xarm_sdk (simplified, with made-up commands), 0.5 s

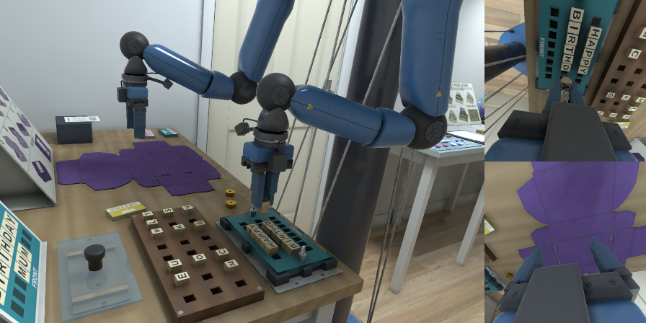R 475 -283 112, 0 0 -100, 0 -100 0, 94. L 298 135 62, 0 0 -100, 100 2 0, 19. Base. Camera 663 676 369, -47 -82 -33, -88 46 9
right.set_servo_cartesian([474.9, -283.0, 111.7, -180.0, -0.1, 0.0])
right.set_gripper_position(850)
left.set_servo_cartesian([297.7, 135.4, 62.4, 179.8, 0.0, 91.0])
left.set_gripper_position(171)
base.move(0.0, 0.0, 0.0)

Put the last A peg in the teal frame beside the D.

right.set_servo_cartesian([475.4, -283.1, 111.3, -180.0, -0.1, 0.0])
left.set_servo_cartesian([294.8, 137.1, 38.2, 180.0, 0.0, 91.1])
left.set_gripper_position(0)
